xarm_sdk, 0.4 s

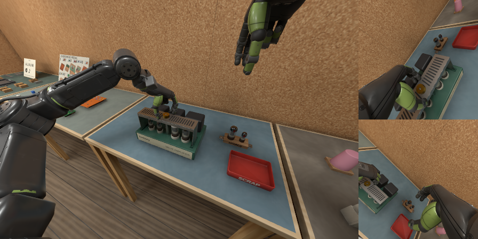R 419 -49 389, 0 0 -100, 100 0 0, 61, tips 15 9 124, 24 85 126, 6 85 125, -10 40 66, -21 39 60. L 486 173 175, 0 1 -100, -78 62 1, 51, tips 15 -14 124, 23 -80 125, 6 -79 125, -10 -40 63, -22 -40 57. Camera 106 23 446, 78 19 -60, 24 -97 0
right.set_servo_cartesian([419.2, -48.8, 388.6, -180.0, 0.1, 90.0])
right.set_gripper_position(537)
right.move_thumb(15.1, 9.1, 124.5)
right.move_index(24.1, 84.9, 125.5)
right.move_middle(6.0, 84.5, 125.0)
right.move_ring(-9.6, 40.3, 66.4)
right.move_little(-21.4, 38.8, 59.6)
left.set_servo_cartesian([485.8, 173.4, 175.0, 179.4, 0.6, -128.4])
left.set_gripper_position(448)
left.move_thumb(15.3, -13.8, 124.4)
left.move_index(23.2, -79.6, 125.3)
left.move_middle(5.7, -79.1, 125.2)
left.move_ring(-9.9, -40.0, 63.4)
left.move_little(-21.8, -40.2, 56.7)

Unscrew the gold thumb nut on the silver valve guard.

right.set_servo_cartesian([420.0, -49.6, 388.3, -180.0, 0.0, 90.0])
right.set_gripper_position(539)
right.move_thumb(15.3, 8.9, 124.4)
right.move_index(24.2, 84.9, 125.5)
right.move_middle(6.5, 84.6, 125.3)
right.move_ring(-9.6, 40.3, 66.0)
right.move_little(-21.2, 38.8, 59.5)
left.set_servo_cartesian([488.5, 167.4, 174.2, 179.5, 0.2, -169.6])
left.set_gripper_position(446)
left.move_thumb(15.5, -13.8, 124.3)
left.move_index(23.2, -79.6, 125.2)
left.move_middle(6.5, -79.1, 125.1)
left.move_ring(-9.9, -39.9, 66.5)
left.move_little(-21.6, -39.8, 59.0)
